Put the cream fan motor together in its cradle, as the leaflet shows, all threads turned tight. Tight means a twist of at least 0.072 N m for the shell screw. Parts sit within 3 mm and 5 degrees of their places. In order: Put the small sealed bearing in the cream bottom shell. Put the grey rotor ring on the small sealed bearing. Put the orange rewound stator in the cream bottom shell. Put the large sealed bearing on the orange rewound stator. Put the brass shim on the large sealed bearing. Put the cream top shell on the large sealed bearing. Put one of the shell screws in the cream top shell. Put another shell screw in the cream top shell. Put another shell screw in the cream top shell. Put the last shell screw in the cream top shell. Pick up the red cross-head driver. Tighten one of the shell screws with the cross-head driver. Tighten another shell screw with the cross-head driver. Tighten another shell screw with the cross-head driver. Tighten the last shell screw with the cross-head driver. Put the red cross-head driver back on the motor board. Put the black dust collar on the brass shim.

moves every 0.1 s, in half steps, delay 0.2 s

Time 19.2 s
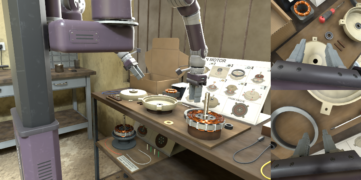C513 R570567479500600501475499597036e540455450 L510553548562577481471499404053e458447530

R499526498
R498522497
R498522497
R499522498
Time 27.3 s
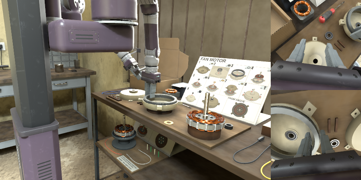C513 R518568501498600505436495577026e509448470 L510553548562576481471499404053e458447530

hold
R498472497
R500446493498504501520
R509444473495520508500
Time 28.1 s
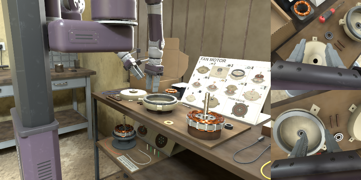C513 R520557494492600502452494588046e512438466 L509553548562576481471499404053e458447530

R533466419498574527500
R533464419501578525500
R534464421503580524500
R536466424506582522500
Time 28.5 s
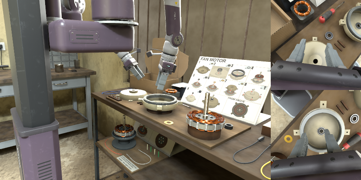C513 R528550478475596509505492600046e525431455 L510553548562576481471499404053e458447530

R539466425507582519500
R540466424508582516500
R540466424508582514500
R543466425509582511500
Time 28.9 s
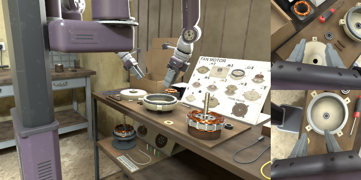C513 R535544464472592528557492582046e536424436 L510553548562576481471499404053e458447530

R545466424507582508500
R544470422504580507500
R546474418503580505500
R548486417503576505500
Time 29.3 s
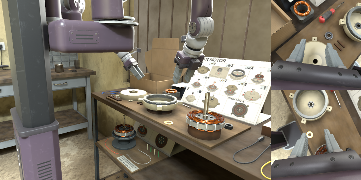C513 R544536448488587547594495534046e538418416 L510553548562576481471499404053e458447530

R547496415502574503500
R543506420499566503500
R537510431497556502500
R527510448497540502500
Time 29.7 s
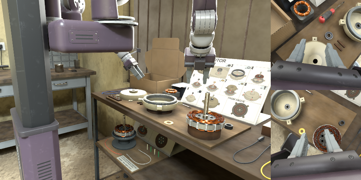C513 R554533431513586550597499477046e535415401 L510553548562576481471499404053e458447530

R516506465498526501500
R509502480498514501500
hold
hold
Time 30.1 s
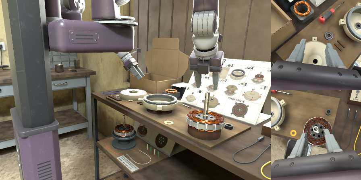C513 R561535419527587542584500446046e534417395 L510553548561577481471499404053e458447530

hold
hold
R497500499
hold
hold
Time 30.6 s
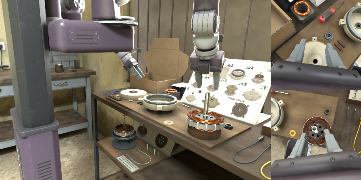C513 R561535419527587541584500446046e534417395 L510553548561577481471499404053e458447530

R498498501
hold
hold
R503516512
R508534525
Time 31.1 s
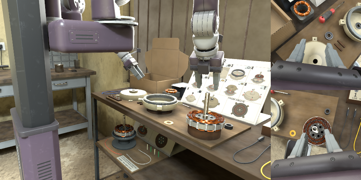C513 R561536419527587541584500446046e534417395 L510553548561577481471499404053e458447530

R511542526
R511542522
R510540517
R509534515
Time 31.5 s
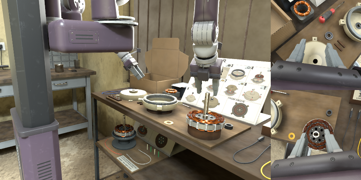C513 R563542423526587541584500446046e537423398 L510553548561577481471499404053e458447530

R503518510
hold
R499498498
hold
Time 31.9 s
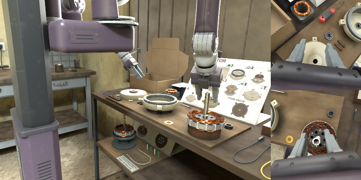C513 R565549427526587541584500446046e540430401 L510553548561577481471499404053e458447530

hold
hold
R499498498500500500460
R497498499500500500460
R497498499502500499463
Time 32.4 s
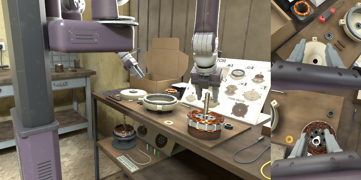C513 R565549427527587541584500446046e540430401 L510553548561577481471499404053e458447530

hold
R497500499499500498500
hold
hold
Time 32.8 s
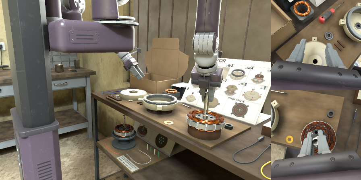C513 R565549427526587542584501446016e540430401 L510553548561577481471499404053e458447530

hold
R497482499
R497466499
R501450502
R498448504
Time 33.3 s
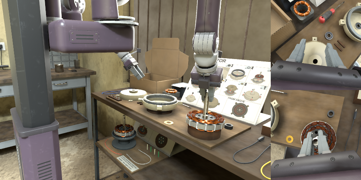C513 R564549426526587541584500446016e540430401 L510553548561577481471499404053e458447530

R489446516501494497500
R478456537499486498500
R468466559499480498500
R460472573499476498500
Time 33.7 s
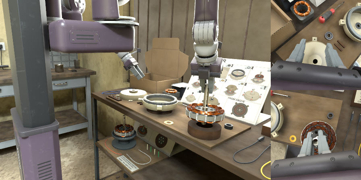C513 R564540428525588541585500447016e536421402 L510553548561577481471499404053e458447530

R456472578497472499500
R455472576499472498500 L497498499
R455472576502472499500
R452472576500472500500
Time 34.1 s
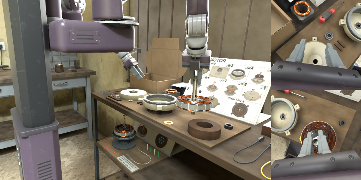C513 R556536442517589542593500462016e531416412 L510553548561577481471499404053e458447530

R457472575501472497500
R458472577503472498500
R455470576503472501500
R455472576502472499500
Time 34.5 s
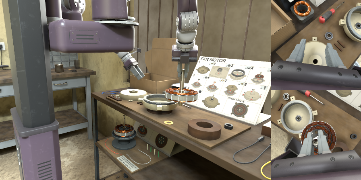C513 R546532459508589544598500482016e526413423 L510553548561577481471499404053e458447530

R456474578505472497500
R456478578506472499500
R456484574506472499500
R461492566506476499500
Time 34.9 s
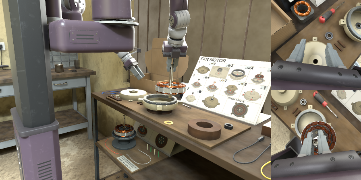C513 R538529473500589546600500500016e522412433 L510553548561577481471499404053e458447530

R475512543504484500500
R487532517503492501500
R497540499
R499534494
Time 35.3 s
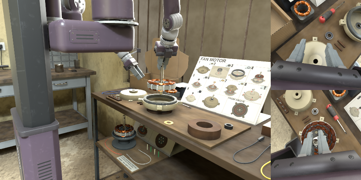C513 R529530490490587548598500520015e519415442 L510553548561577481471499404053e458447530

R499516494
hold
hold
hold
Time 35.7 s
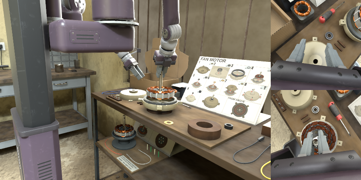C513 R529539490490587548598500521016e521423445 L510553548561577481471499404053e458447530

hold
R501490495
hold
hold
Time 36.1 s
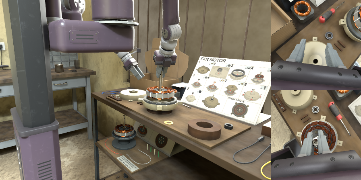C513 R529539490490587548598500521016e521423445 L510553548562576481471499404053e458447530

hold
R499496491
R497502488
R497504488
R498502492
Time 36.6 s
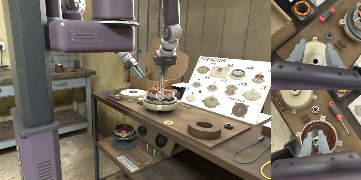C513 R529539490490587549598500521016e521423444 L510553548561577481471499404053e458447530

R500500496
R500498496
R499496494
hold
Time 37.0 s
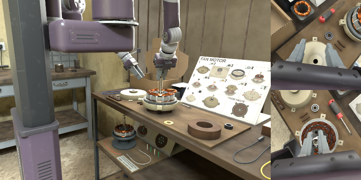C513 R529542489490587549598500521016e522426445 L510553548561577481471499404053e458447530

hold
R498492497
R495492499
hold
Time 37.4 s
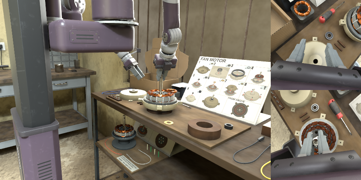C513 R529543489490587549598500521016e522426445 L510553548561577481471499404053e458447530

R494492494
R498492492
R498492489
R501492490
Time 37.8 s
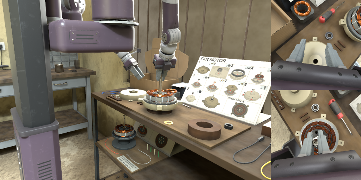C513 R528543489490587548598500521016e522426445 L510553548561577481471499404053e458447530

R502492492
R503494493
R504494495
R503492498
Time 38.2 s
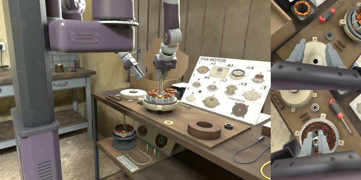C513 R529543489489586549598500521016e522427444 L510553548561577481471499404053e458447530

R500492500
hold
hold
hold
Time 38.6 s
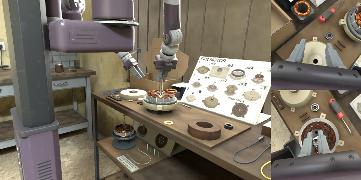C513 R529544489489587548598501521016e523427445 L510553548561577481471499404053e458447530

R500492496
R500498496
R500502496501500497500
R500500496
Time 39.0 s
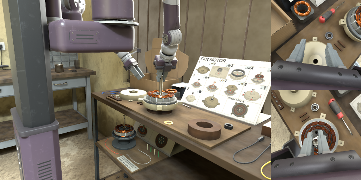C513 R529544490489587548598501521016e523428445 L510553548561577481471499404053e458447530

R501498497
R500500496
R500500496
R500500496
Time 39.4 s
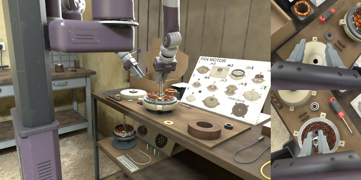C513 R529546490490587548598500521016e523430446 L510553548561577481471499404053e458447530

R500500496
hold
hold
R500490496500500500500
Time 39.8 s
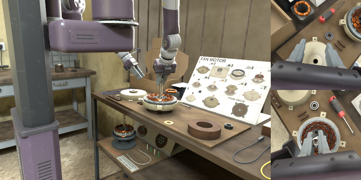C513 R529548490490587548598500521016e523432446 L510553548561577481471499404053e458447530

hold
hold
hold
R498490497502500499528
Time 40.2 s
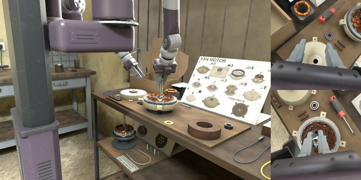C513 R529548490489587548598500521016e523431446 L510553548561577481471499404053e458447530

R499498498
hold
hold
hold
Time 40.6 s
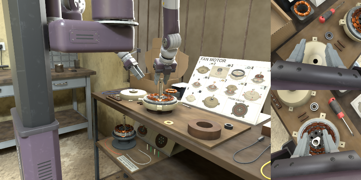C513 R529548490490587549598500521044e523431446 L510553548562576481471499404053e458447530

hold
hold
hold
R498498497
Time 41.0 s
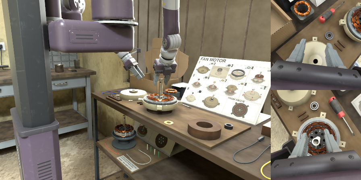C513 R529548490490587549598500521044e523432446 L510553548561577481471499404053e458447530

hold
R498498497
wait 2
R500496496 L501498495
R502480485 L511508479
R507460473 L526518461
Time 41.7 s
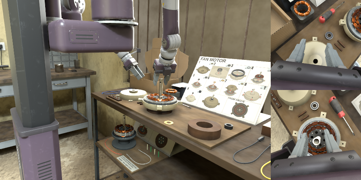C513 R529548490490587549598500521044e523432446 L510553548562576481471499404053e458447530

R507444465 L539528441
R509442462498500501503 L547534427
R514460450498506501500 L549534426
R521482434499516498500 L544532434
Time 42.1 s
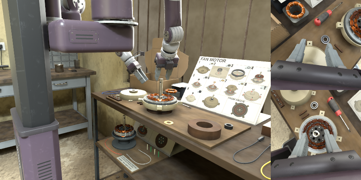C513 R530540484490587549598499521044e523425442 L516558539561577481471499404053e463449527

R529504417502526496500 L533526447
R536522401503532498500 L524516462
R538530393505534497500 L512506481
R540530392505534497500
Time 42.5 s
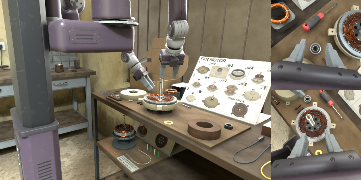C513 R536537469498586550600498507047e524419432 L525564527561577481471499404053e470455519

R540530392505536497500 L499498498
R540530392507536496500
R538532393510536497500
R538530393511534498500
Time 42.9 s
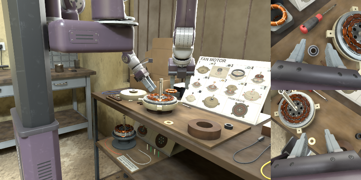C513 R544544447512584554598497482047e530426416 L526565525562576481471499404053e471457517

R534528402509532499500
R530524414508528498500
R522518433508522498500
R514510454504514500500
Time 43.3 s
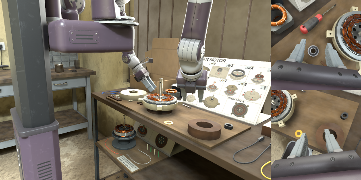C513 R551549428524579556592499461047e536434395 L526565525562576481471499404053e471457517

R507506477502508499500
hold
R497498499
hold
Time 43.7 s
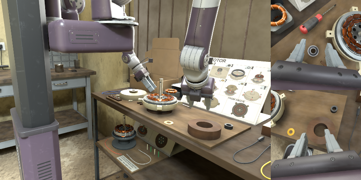C513 R555552418531577556587500451047e537439385 L526565525562576481471500404053e471457517

hold
hold
R498498501
R499498503
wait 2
